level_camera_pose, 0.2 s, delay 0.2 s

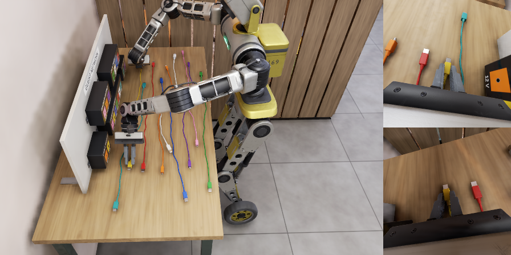R -278 1021 1493, -2 71 71, 100 0 3, 14. L -249 1022 805, 0 71 -70, -100 0 0, 14. Base. Camera 1039, 0 72 70, 100 0 0
R431755623498571571600500503014 L438755451500571430400500500014 B500500500

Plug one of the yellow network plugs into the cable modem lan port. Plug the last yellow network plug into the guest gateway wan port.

R431753623498571571600500503000 L438753452500571430400500500000
